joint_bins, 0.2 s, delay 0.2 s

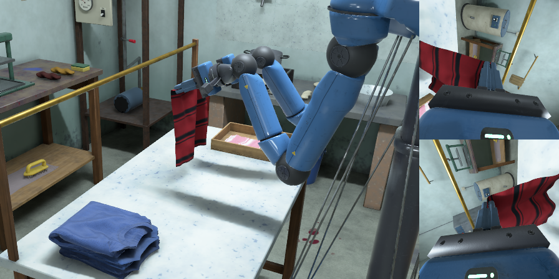R joints -19 11 133 -17 -83 -79, 581 -111 319, 89 0 -45, -45 0 -89, 3. L joints -23 13 133 -21 -84 -78, 581 91 336, 90 0 -43, 43 0 90, 2. Torso joints 670. Base. Camera -20 1340 759, 34 -86 -39, -92 -39 5

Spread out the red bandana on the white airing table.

132 139 116 133 119 126 14 132 137 117 133 122 127 0 128 128 128 128
